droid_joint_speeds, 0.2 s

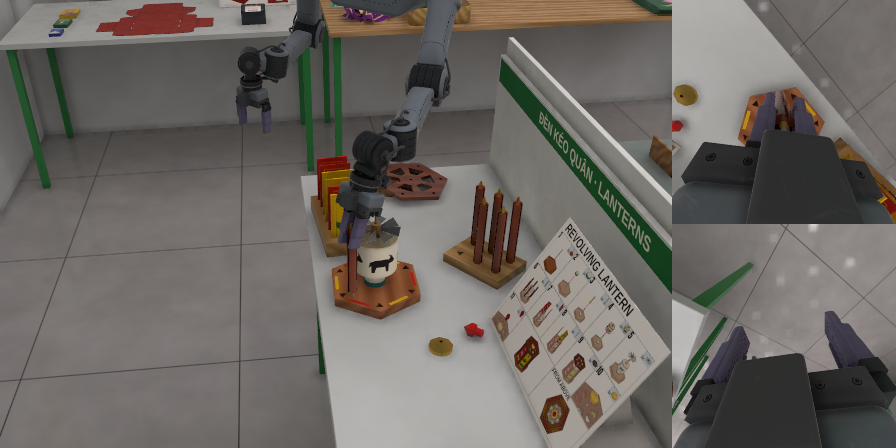R joints -23 17 -15 121 66 -100 -46, 260 -293 132, 0 0 -100, 0 -100 0, 94. L joints 37 13 17 54 -32 -72 3, 676 412 200, 34 -4 -94, -14 -99 -1, 22. Torso joints 609. Base. Camera 1708 1228 1080, -65 -54 -54, -63 78 -2

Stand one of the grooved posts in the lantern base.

[0.00, 0.00, 0.00, 0.00, 0.00, 0.00, 0.00, 0.00, -0.04, -0.13, 0.07, 0.06, -0.33, -0.05, -0.19, 0.82, 0.000, 0.000, 0.000, 0.00]
